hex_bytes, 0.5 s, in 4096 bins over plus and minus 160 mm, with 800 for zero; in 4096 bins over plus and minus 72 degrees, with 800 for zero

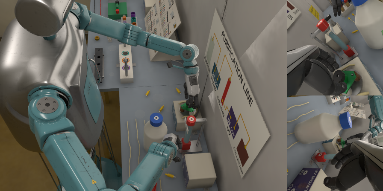R 135 967 521, 47 88 0, 0 0 100, 35, tips 15 22 124, 21 72 125, 4 71 125. L 210 997 798, 0 100 0, -25 0 97, 40, tips 15 -20 124, 21 -74 125, 4 -76 125. Base. Camera 1146, 0 77 64, 100 -1 0

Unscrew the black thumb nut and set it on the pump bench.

800800800800800800A2B8008008008008008008008008007FA8028308008008008BD80082F8028007CF8018007F780D800800800
